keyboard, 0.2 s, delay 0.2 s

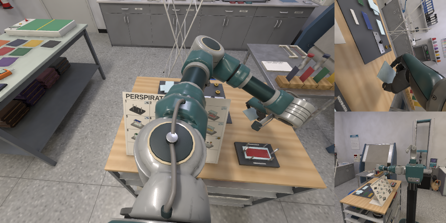R 398 503 409, 35 91 24, -37 -10 92, 34, tips 15 14 124, 15 81 125, 6 45 62, -11 43 56, -22 42 51. Base. Head -86 50. Camera 643, 0 77 64, 100 0 0

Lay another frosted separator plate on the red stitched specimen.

> a1 f7 s38 k2 e7 j2 x15
